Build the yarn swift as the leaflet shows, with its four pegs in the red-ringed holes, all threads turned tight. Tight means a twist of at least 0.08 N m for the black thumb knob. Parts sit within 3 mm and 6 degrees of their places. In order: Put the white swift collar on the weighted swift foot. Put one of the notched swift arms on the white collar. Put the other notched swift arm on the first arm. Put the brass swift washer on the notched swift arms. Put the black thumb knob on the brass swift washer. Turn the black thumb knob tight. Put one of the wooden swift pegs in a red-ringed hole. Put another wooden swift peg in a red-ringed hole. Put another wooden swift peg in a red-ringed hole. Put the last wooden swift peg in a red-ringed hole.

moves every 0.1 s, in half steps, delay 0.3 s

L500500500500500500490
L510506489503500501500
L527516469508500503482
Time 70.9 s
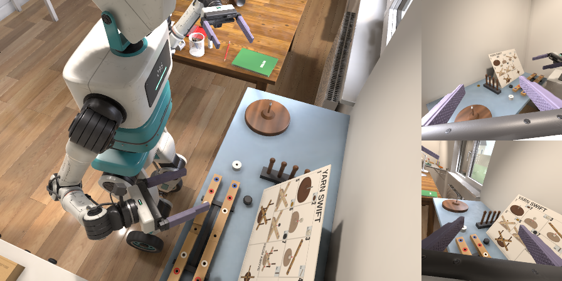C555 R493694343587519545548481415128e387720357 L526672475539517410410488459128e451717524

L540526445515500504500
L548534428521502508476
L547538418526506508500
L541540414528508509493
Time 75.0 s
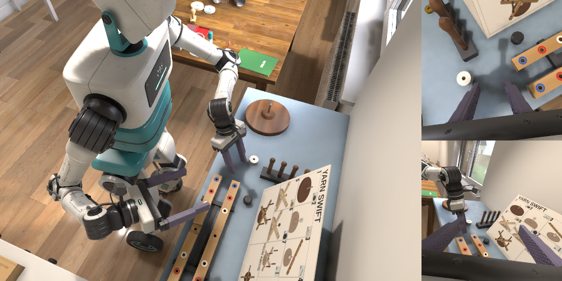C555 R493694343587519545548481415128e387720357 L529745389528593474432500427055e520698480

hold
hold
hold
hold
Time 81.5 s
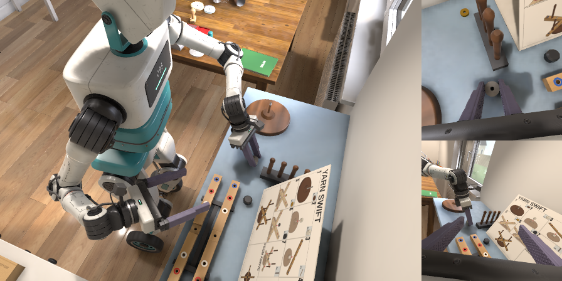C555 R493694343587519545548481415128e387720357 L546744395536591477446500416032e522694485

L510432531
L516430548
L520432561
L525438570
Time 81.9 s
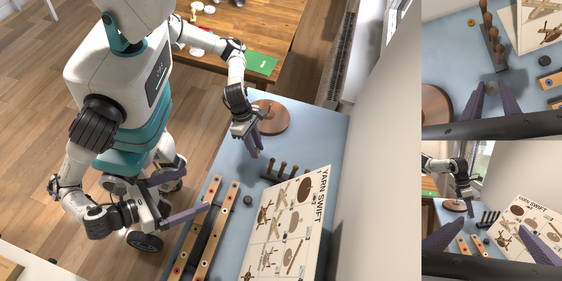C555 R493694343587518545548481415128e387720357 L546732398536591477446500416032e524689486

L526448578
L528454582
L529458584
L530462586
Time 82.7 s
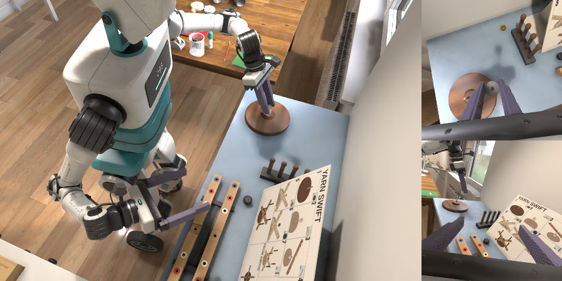C555 R493694343587518545548481415128e387720357 L557708431536590477446500416032e522676513

L520538561
L512554534
L505550515
L503538505
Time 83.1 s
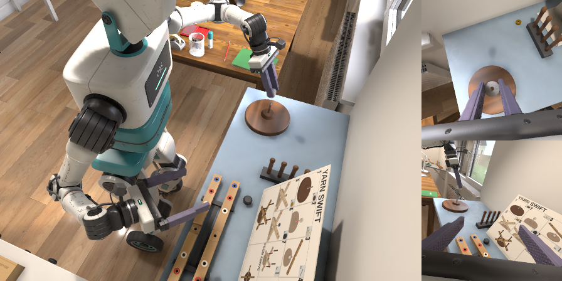C555 R493694343587518545548481415128e387720357 L563709450535591477446500416032e512673529

L500520500
hold
hold
hold
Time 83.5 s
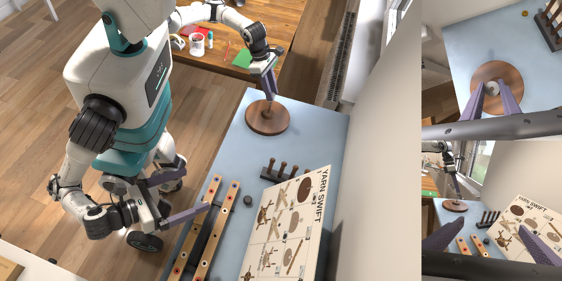C555 R493694343587519545548481415128e387720357 L564719453535591477446500416032e507675533

L503498488
L504498476
L502500481
hold
L500500500
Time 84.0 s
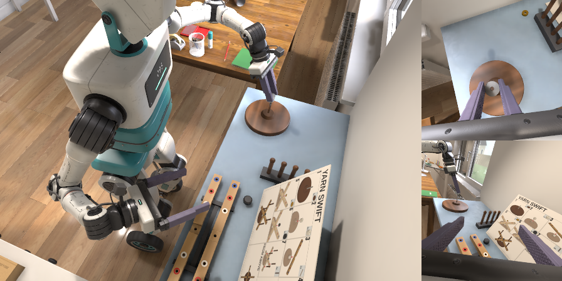C555 R493694343587519545548481415128e387720357 L565718452536591477446500416032e508676532

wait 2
L500502500
L503504501
L503506501
L500510500
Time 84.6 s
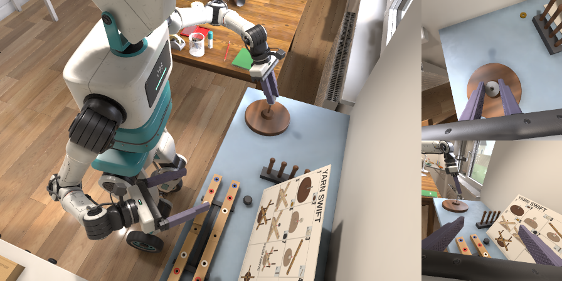C555 R493694343587519545548481415128e387720357 L565718449536591477446500416032e509676530

L500510500
L500510500
L500510500
L500512500
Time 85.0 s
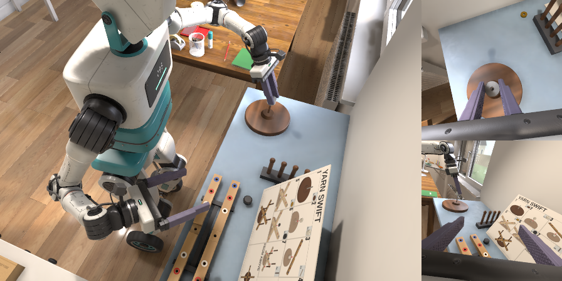C555 R493694343587519545548481415128e387720357 L565720449535591477446500416032e509677530

L500512500
L500510500
L500510500
L500512500
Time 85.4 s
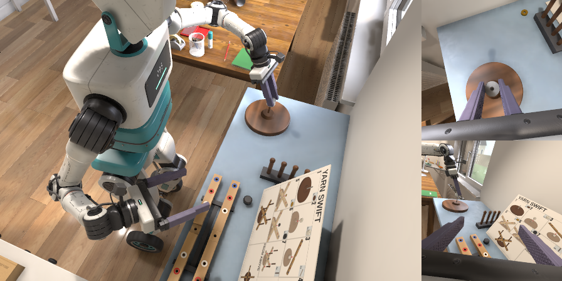C555 R493694343587519545548481415128e387720357 L565722449536591477446500416032e508678531

hold
L500502500
hold
hold
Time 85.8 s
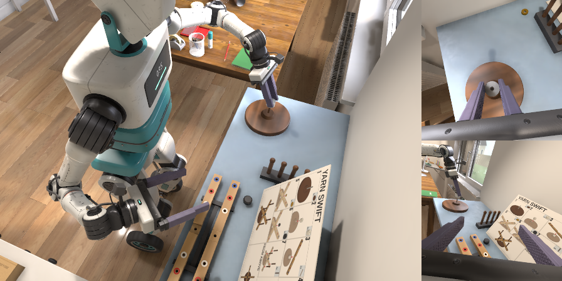C555 R493694343587518545548481415128e387720357 L565723449536590477446500416032e508678531

hold
hold
hold
L500500500
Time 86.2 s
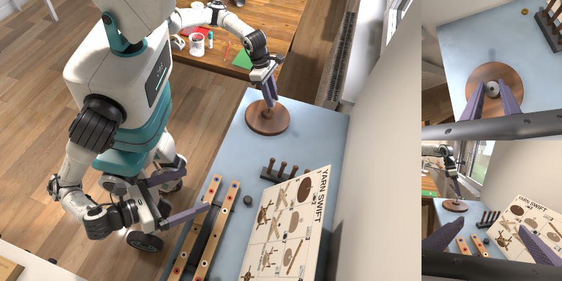C555 R493694343587518545548481414128e387720357 L565723449536591477446500416032e508678531

L500496500
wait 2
L500502500
L500506500
L498510501
L500510500
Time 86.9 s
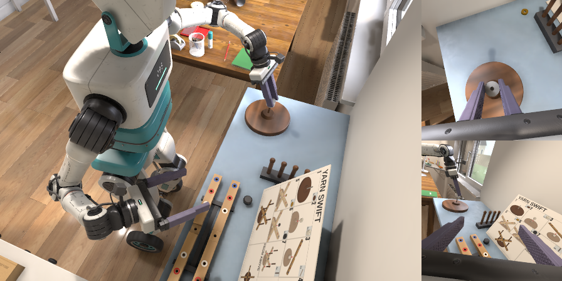C555 R493694343587519545548481415128e387720357 L565723449536591477446500416032e508678531

L500506500
hold
hold
L500514500
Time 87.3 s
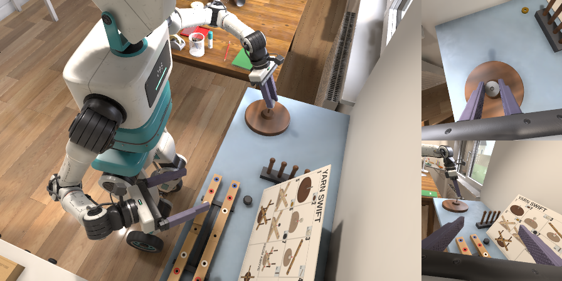C555 R493694343587519545548481415128e387720357 L565725449536591477446500416032e508678531

L500528500
L500534500
L500532500
L500528500
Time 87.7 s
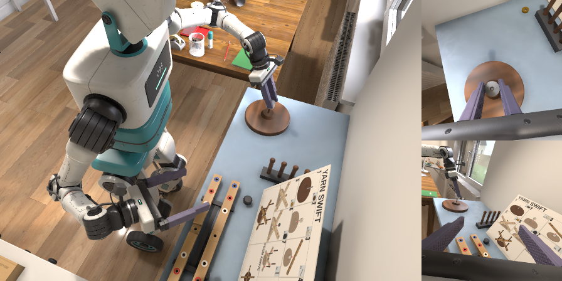C555 R493694343587519545548481415128e387720357 L565726449536591477446500416032e508679531

L500524500
hold
L500504500500500500524
hold
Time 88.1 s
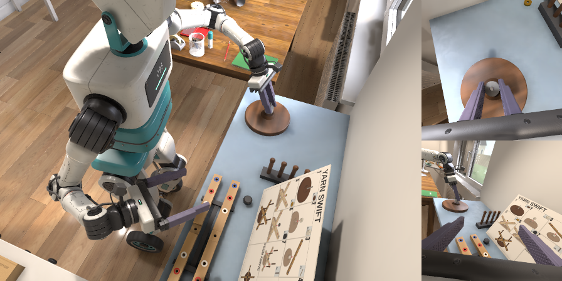C555 R493694343587519545548481415128e387720357 L565733449536591477446500416032e506681531

hold
hold
hold
hold
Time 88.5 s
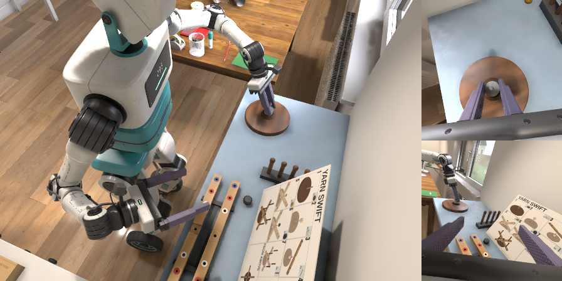C555 R493694343587519545548481415128e387720357 L565735449536591477446500416036e506682531

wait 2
L500482500
L500462500
L500448500
L501442493500502500497
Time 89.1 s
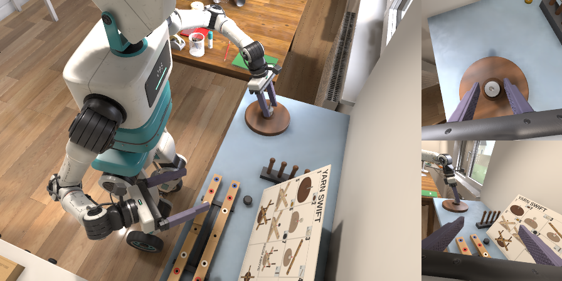C555 R493694343587519545548481415128e387720357 L565734449535591477446500416056e506682531

L498436477500504500500
L489434459500506500500
L471458439501514502500
L455488424501522502500
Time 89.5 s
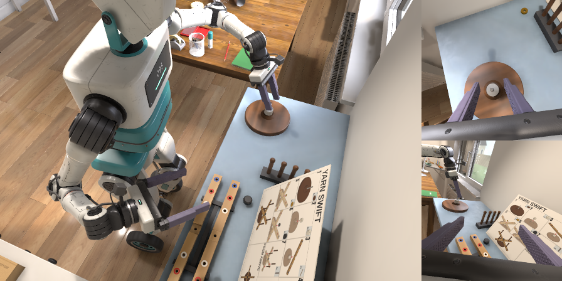C555 R493694343587519545548481415128e387720357 L565722448536590476445500417056e508679530

L445510422500528500500
L441518422500530500500
L437522424501532502500
L437522424501532502500
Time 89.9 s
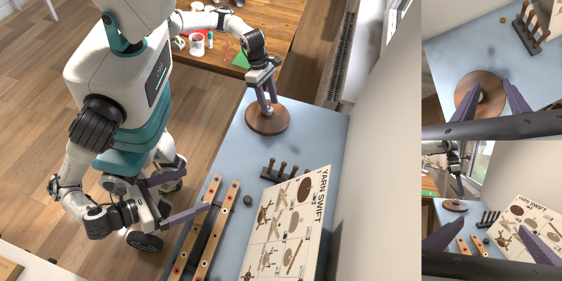C555 R493694343587519545548481414128e387720357 L558715434532591473435500424053e516678522

L436522426501532502497
L437524428501534502500
L438524425503534501500
L440524425503532501500
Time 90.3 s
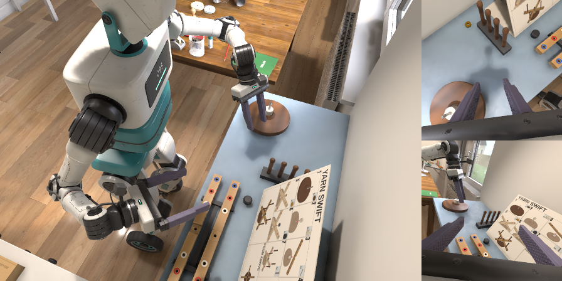C555 R493694343587519545548481414128e387720357 L544720417524591467418500442053e520682511

L441522424501530502500
L445522427501526502500
L452520432501522502500
L461516441500518500500
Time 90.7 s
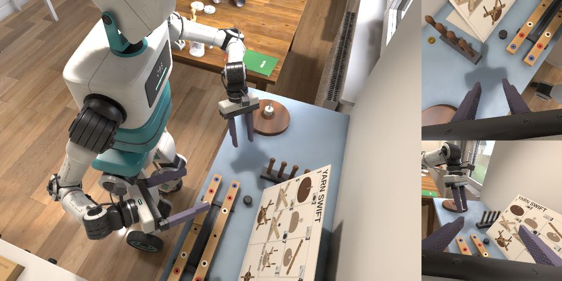C555 R493694343587519545548481414128e387720357 L531725400514592464406500465050e524686498

L472512456500514500497
L484508470500508500500
L492504484500504500500
hold
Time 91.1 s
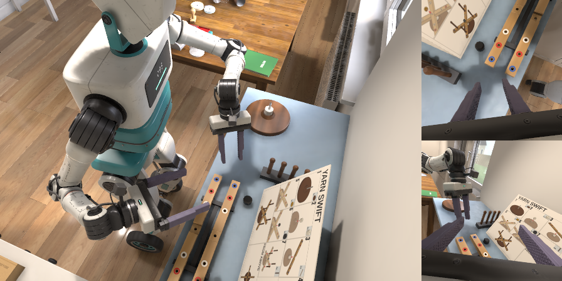C555 R493694343587519545548481414128e387720357 L521730386508593463402500480050e525689483

hold
hold
hold
hold
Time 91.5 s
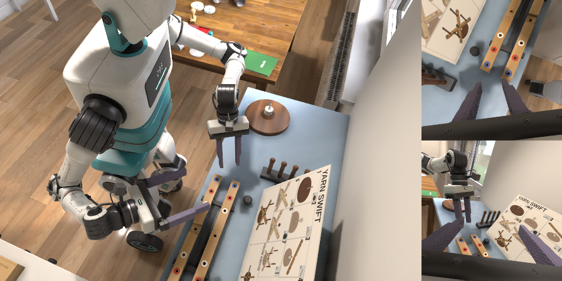C555 R493694343587519545548481415128e387720357 L519730383507593463401500483047e525689479

B500500497
B502500487
B504500473
L499500498 B505500460
R499500498 L499500498 B506500448
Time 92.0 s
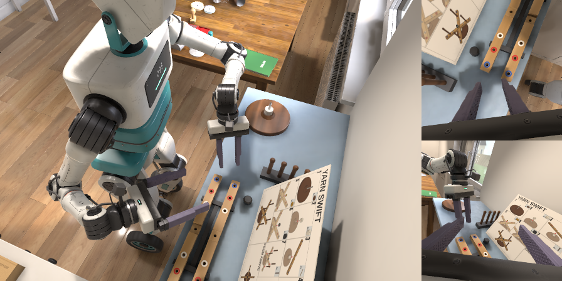C555 R492694342588519545548481414128e387720357 L519730382506593463401500484047e525689479

B508499439
R499500498 B509499433
L500500497 B509499429
B509500428
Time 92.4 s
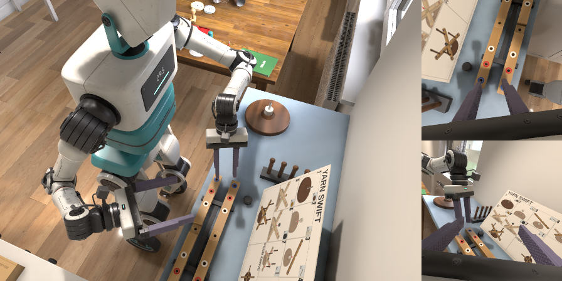C555 R483694334593518532536481408128e382720362 L515730370501593463400500497047e533689467

B509500431
B508500436
B507499443
B506499453
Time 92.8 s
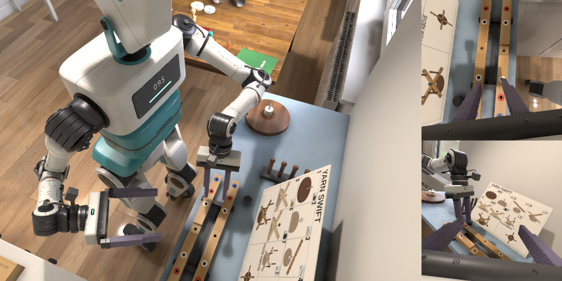C555 R466694323598518511515481403128e373720372 L505730351493593463402500519047e543689442

B504500466
R502500501 L502500501 B502500479
hold
R502500501 L502500501
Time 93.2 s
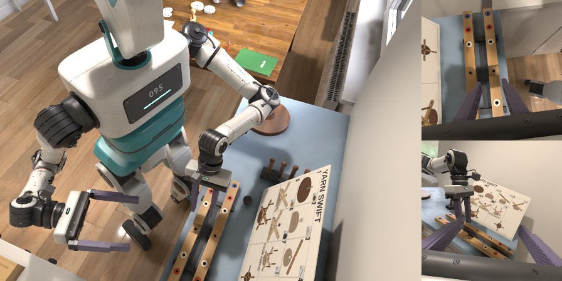C555 R452694317598518495499481402128e368720382 L495730338487593465406500535047e548689420

hold
hold
hold
L500504500
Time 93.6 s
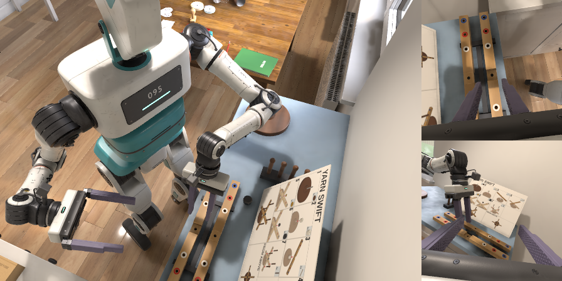C555 R450694317598519493496481402128e367720384 L494730337486593465407500537047e549689416

L498522496
L496540495
L496544495
L498540499
L500538500
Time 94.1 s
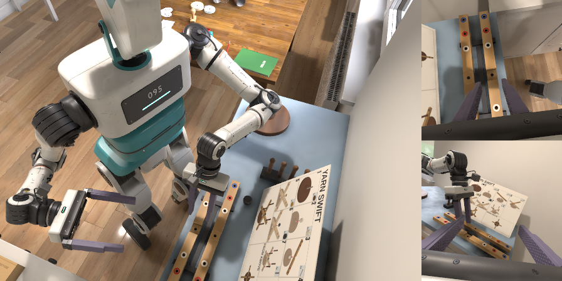C555 R450694317598519493496481402128e367720384 L493732337486593465407500537047e548690416

L500532500
L499518502
L500506500
hold
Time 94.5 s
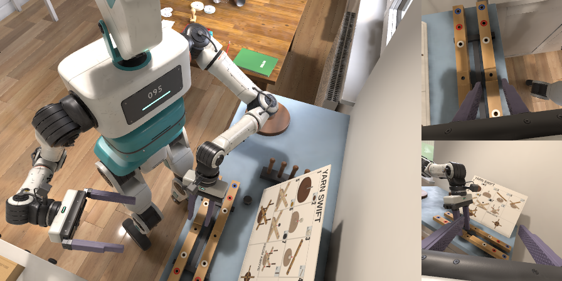C555 R450694317598519493496481402128e367720384 L493742336486593465407500537047e547694418

hold
L502498501500500500460
L502498501500500500460
L500500500500500500460
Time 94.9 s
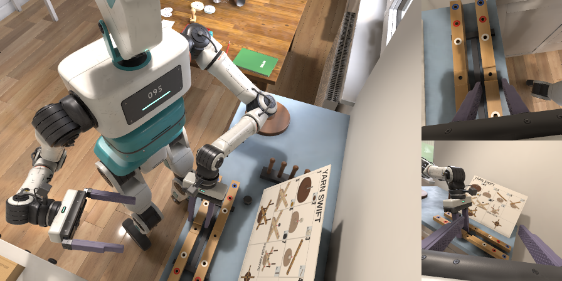C555 R450694317598519493496481402128e367720384 L493744336486593465407500537047e546695419

hold
L498500499500502500460
hold
L500500500500500500500
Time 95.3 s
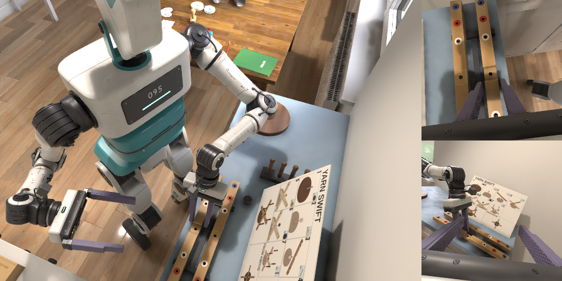C555 R450694317598519493496481402128e367720384 L493744336486593465407500537031e547695419

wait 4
L500482500
L500462500
L498452499
L500454500
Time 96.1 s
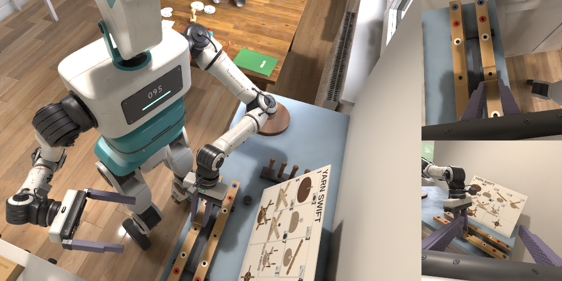C555 R450694317598519493496481402128e367720384 L493744336486593465407500538030e547695419

L506448502500504500500
L510444507500508500500
L524448515500512500500
L536456521499514502500
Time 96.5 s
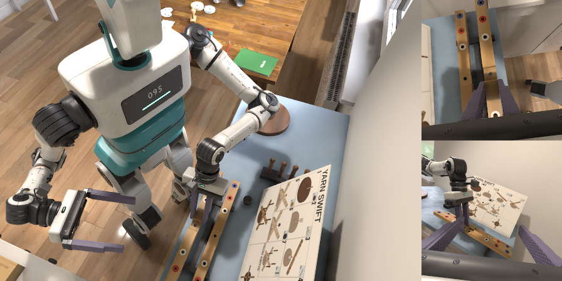C555 R450694317598519493496481402128e367720384 L493735336486593465407500538030e548691417

L535468520499512502500
L526480515500510500500
L515492507
L506498502
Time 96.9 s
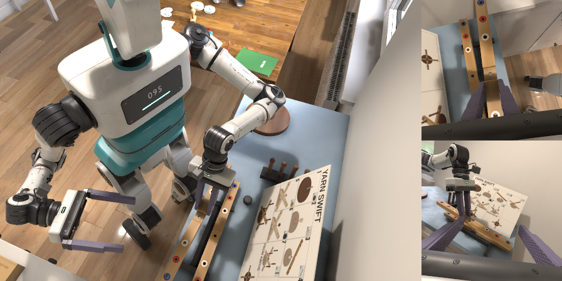C555 R450694317598518493496481402128e367720384 L498724339483593467411500545030e552685419

hold
hold
hold
B499500495
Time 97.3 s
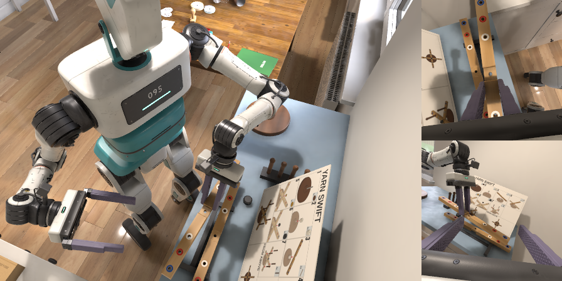C555 R450694317598519493496481402128e367720384 L502721341481593468413500549030e555683422

B497500486
B495500476
R497500501 B494500467
L498498499 B492500458
R498500499 B491501450
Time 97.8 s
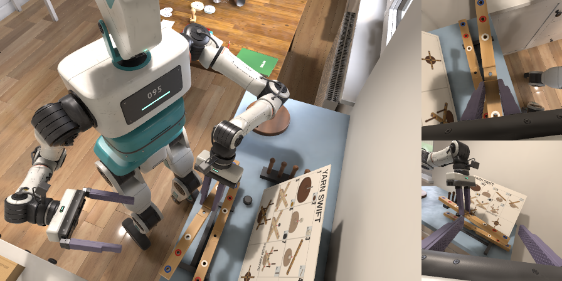C555 R448694317598519491495481402128e366720386 L500721340481593468414500551030e554683420

B489501443
B488501436
B487501431
L498500499 B487501427
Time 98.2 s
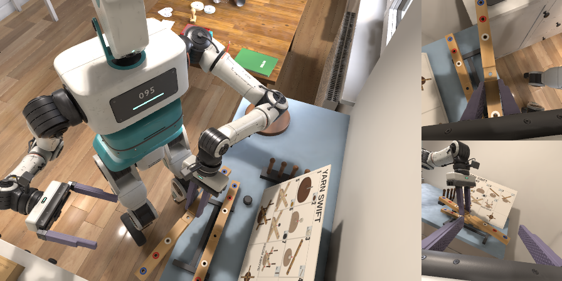C555 R432694319596519479482481403128e360720398 L487721336477593471421500561030e551683408

B486501424
B485501422
L500498502 B485501422
B486501422
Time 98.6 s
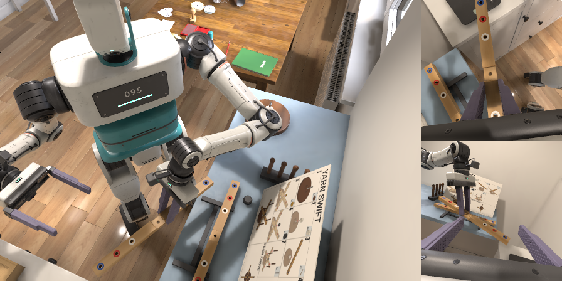C555 R408694327589519459462481409128e354720419 L465721332471593476436500577030e543683389

R500500500 B486501424
B486501428
B487501432
B489500437
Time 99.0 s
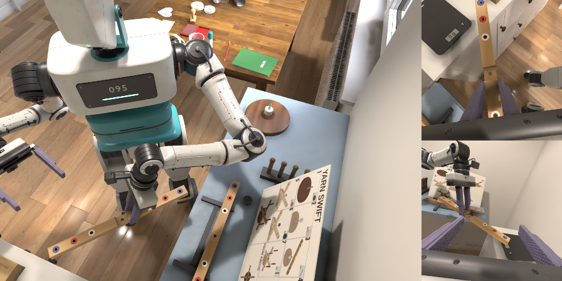C555 R383694342577518439442481421128e353720444 L439721333467593484456500590030e528683369

B490500444
B491500452
R502500499 B492501460
L502498499 B494501468
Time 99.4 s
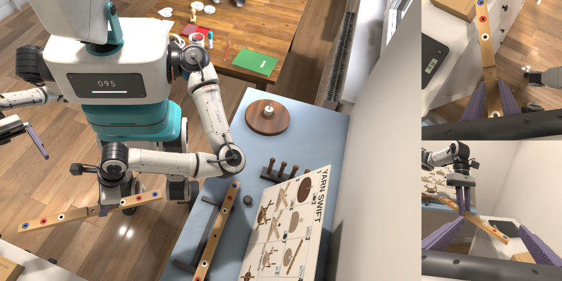C555 R364694360562518424426481435128e356720466 L417721339464593491476500597030e512683356

B496500477
B498500487
R501500497 L502500499 B497500497
B490500504
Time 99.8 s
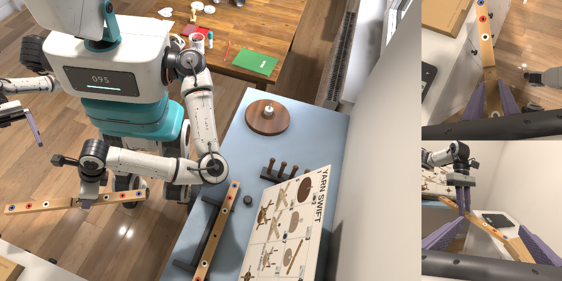C555 R355694373552518416418481445128e361720479 L405721345463593496489500599030e501683349

B478500508
B465499510
L500496504498500501500 B453499513
B445499516
